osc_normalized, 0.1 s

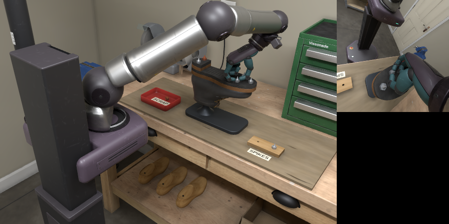R 523 -166 213, 0 0 -100, -70 71 0, 4, tips 18 33 106, 19 59 108, 7 44 72, -10 40 63, -21 40 57. Base. Camera -453 -669 727, 66 55 -51, 65 -76 1

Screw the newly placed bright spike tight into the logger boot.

[0.001, -0.003, 0.000, -0.002, 0.004, -0.316, 1.00, 0.000, 0.000, 0.000, 0.000, 0.000, 0.000, 0.002, 0.000, -0.006, 0.000, 0.000, 0.000, 0.004, 0.007, -0.010, 0.000, 0.000, 0.000]
